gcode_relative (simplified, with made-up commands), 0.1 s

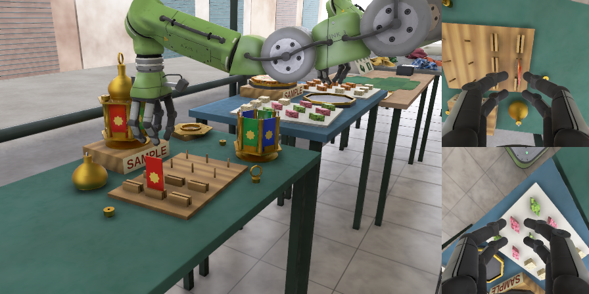R 391 -460 203, 0 0 -100, 61 79 0, 28, tips 19 -22 146, 18 22 146, -18 22 146, -18 -22 146. L 540 308 163, 0 -1 -100, -15 99 -1, 24, tips 19 20 146, 18 -20 147, -18 -20 147, -18 20 147. Base. Camera -38 878 422, 54 -77 -34, -82 -57 0

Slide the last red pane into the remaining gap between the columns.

T1 G91 G1 X0.0 Y0.0 Z0.0 A0.0 B0.0 C0.0 S28.7
T2 G91 G1 X-0.2 Y2.0 Z-5.2
